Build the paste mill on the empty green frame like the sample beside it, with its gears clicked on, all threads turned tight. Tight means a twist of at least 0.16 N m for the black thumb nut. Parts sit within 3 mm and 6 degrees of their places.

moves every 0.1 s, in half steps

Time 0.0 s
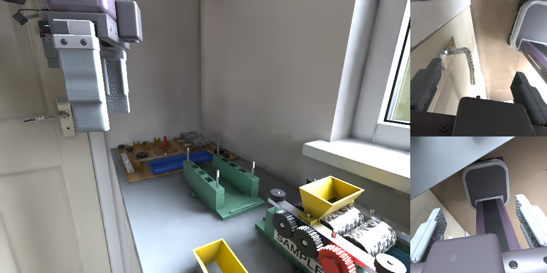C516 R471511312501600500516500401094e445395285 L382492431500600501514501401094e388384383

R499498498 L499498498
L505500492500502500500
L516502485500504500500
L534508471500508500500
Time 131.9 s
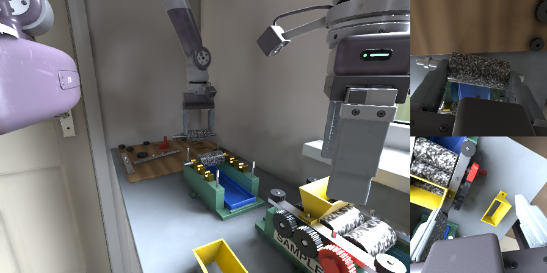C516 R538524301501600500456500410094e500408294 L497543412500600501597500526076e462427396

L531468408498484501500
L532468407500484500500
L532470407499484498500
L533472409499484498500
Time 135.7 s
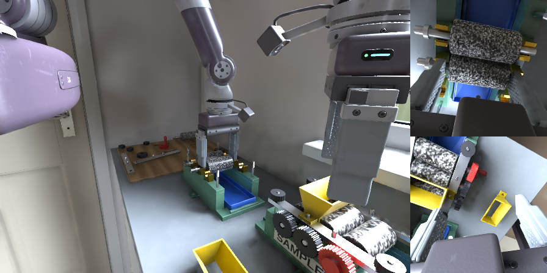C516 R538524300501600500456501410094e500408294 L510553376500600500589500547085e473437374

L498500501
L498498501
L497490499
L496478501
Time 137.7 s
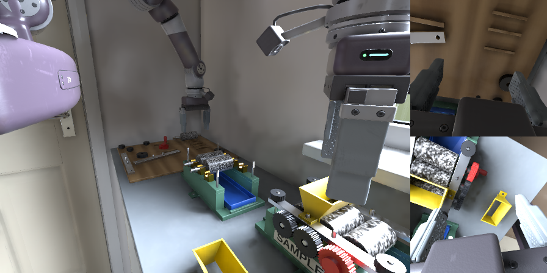C516 R537524301501600500456501410094e500408294 L491550450500600499589500546090e457440418

L475508597
L475508600
L475508600
L475506597
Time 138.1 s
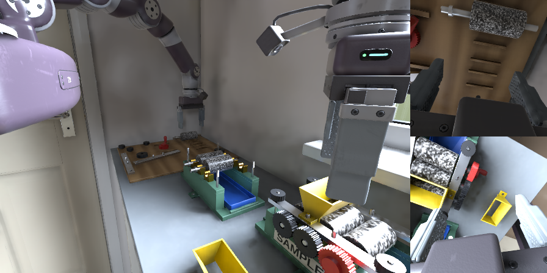C516 R537524301501600500456501410094e500408294 L485552473500600499589500546090e452450428

L477506585
L482506567
L490510540
L497516517
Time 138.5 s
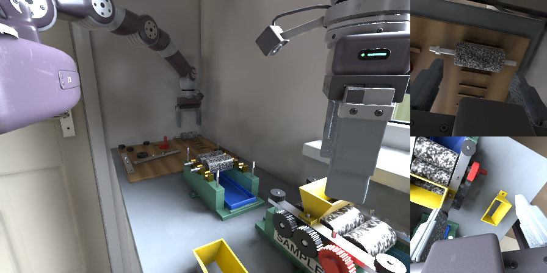C516 R537524301501600500456501410094e500408294 L482554485500600500589500546090e448463435

L498512504
hold
L499498498500500500500
hold
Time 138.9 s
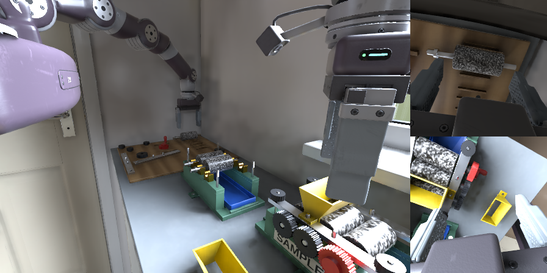C516 R537524301501600500456501410094e500408294 L482556485500600500589500546090e448466435

hold
hold
L499498496
L499502496
L499508496
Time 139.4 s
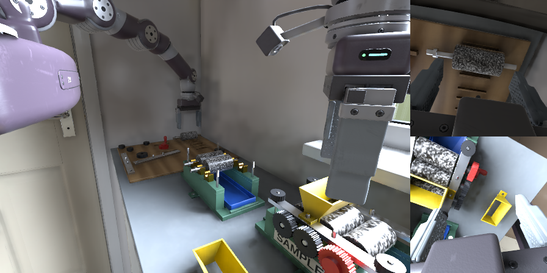C516 R537524301501600500456501410094e500408294 L482556485500600500589500546090e448466435

L499518496
L498530497
L498534497
Re503502501 L498526497e501526502
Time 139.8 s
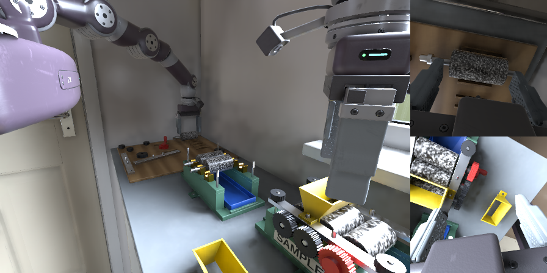C516 R537524301501600500456501410094e500408294 L482563485500600500589501546090e448472435

L498516497
L499506498
hold
hold
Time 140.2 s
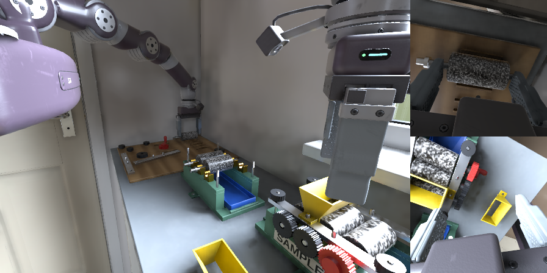C516 R537524301501600500456501410094e500408294 L482565485500600500589500546090e448474435

L498498497500498500475
hold
hold
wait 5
L499496496
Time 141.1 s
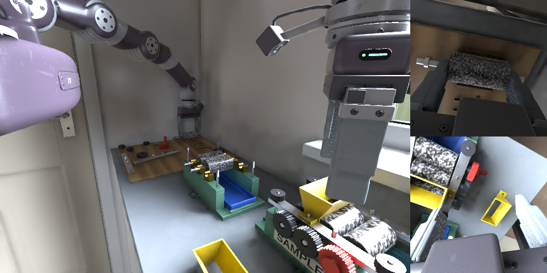C516 R537524301501600500456501410094e500408294 L482565485500600500588500547076e448474435

L498496494
hold
hold
L498482494
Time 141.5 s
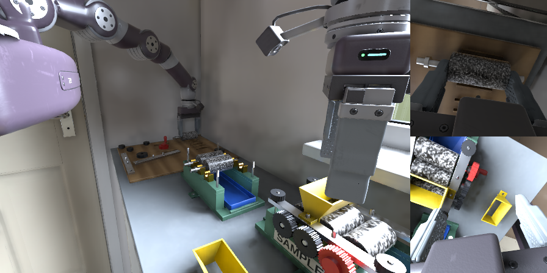C516 R537524301501600500456500410094e500408294 L482565485500600500588500547076e448473435

L501468490
L507456471
L513452446
L518458421
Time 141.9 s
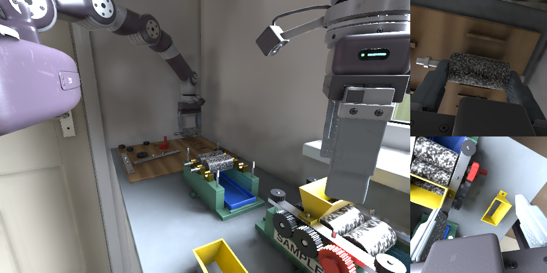C516 R537524301501600500456500410094e500408294 L484558479500600500588500547076e450460433

L523468404
L526472397
L526472394
L526474397
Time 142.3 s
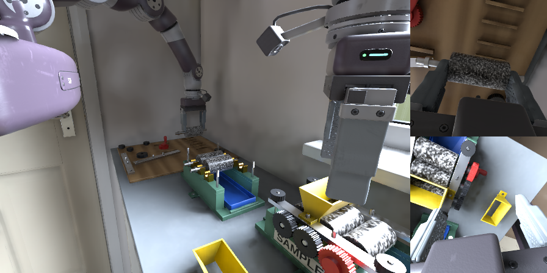C516 R537524301501600500456500410094e500408294 L490552457500600500588500547076e456444423

L526474394
L526474397
L526474397
L526474397
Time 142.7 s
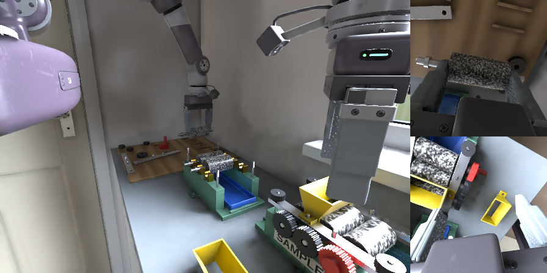C516 R537524301501600500456500410094e500408294 L496547435500600500588500547076e461435410

L526474397500502500500
L526474397
L527476396
L527476399
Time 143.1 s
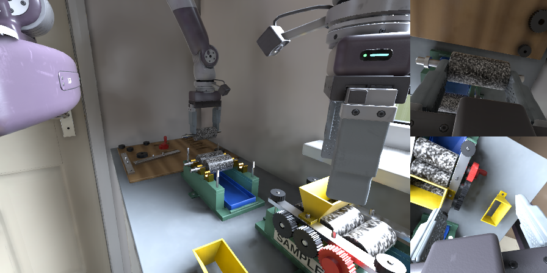C516 R538524300501600500456500410094e500408294 L502542412500600501588500547076e465428396

L527476399
L527474399
L527474396
L526476397
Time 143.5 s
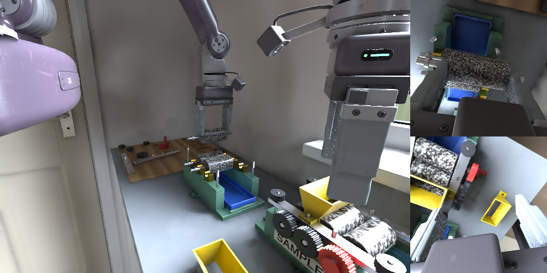C516 R538524300501600500456500410094e500408294 L508537390500600501588500547076e467424382

L527478399
L525488407
L522504421
L513534446
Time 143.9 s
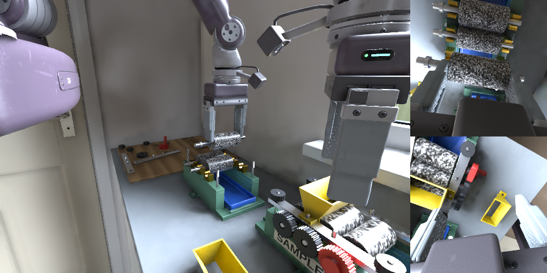C516 R538524300501600500456501410094e500408294 L514536370499600500588500547076e469425370

L507556471
L501554490
L499536498
L497516499
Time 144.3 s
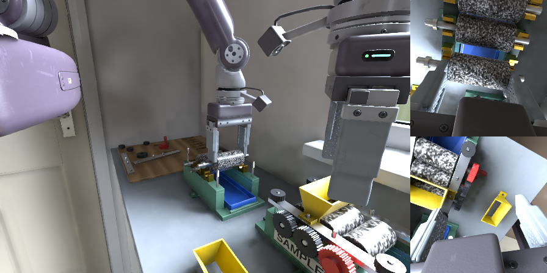C516 R538524300501600500456501410094e500408294 L515547366499600500588501547076e473433367

L497502499
hold
hold
hold
hold
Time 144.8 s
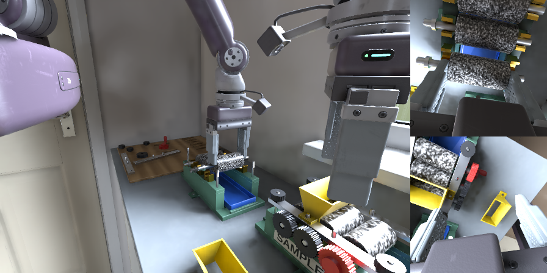C516 R538524300501600500456501410094e500408294 L515547366500600500588500547076e474434367

L498496504
L496496505
hold
hold
hold
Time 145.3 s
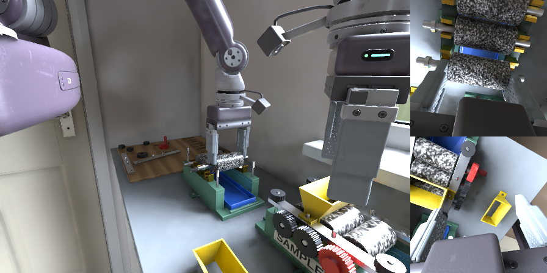C516 R538524300501600500456501410094e500408294 L515547366500600500588500547076e474434368

L497506502
L495514503
L495516503
L497514502
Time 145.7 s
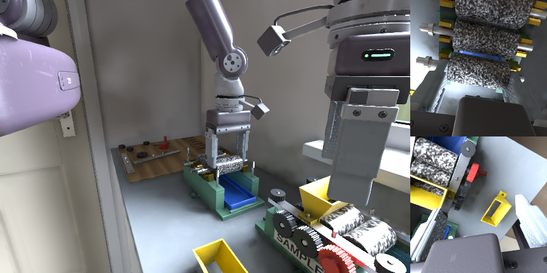C516 R538524300501600500456501410094e500408294 L515550367500600500588500547076e475436368

L497514499
L497514499
L497508499
hold
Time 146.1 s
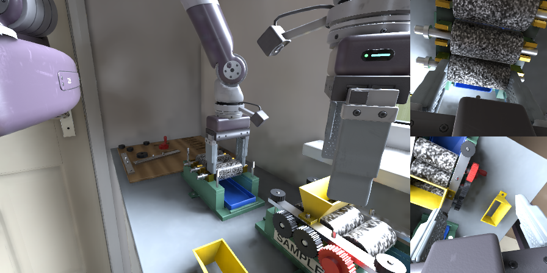C516 R538524300501600500456501410094e500408294 L515553367500600500588500547076e475439368

hold
L498502501500500500510
L498502501500500500508
L499502503
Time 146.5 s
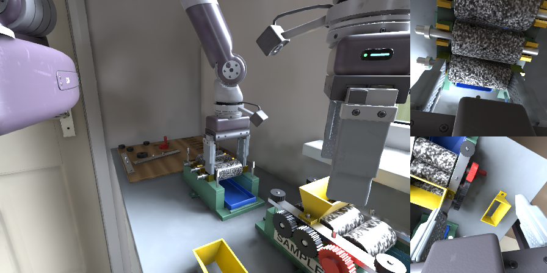C516 R537524300501600500456501410094e500408294 L514553366500600500588500547083e475439368

hold
hold
hold
L498500501
L498488501
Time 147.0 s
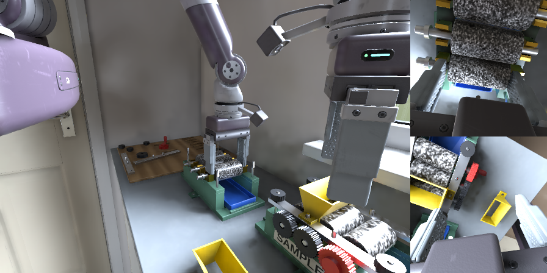C516 R537524300501600500456501410094e500408294 L514553366500600500589500546083e475439368

L496472505
L482458512500508500500
L465456520500518500500
L450470530500528500500
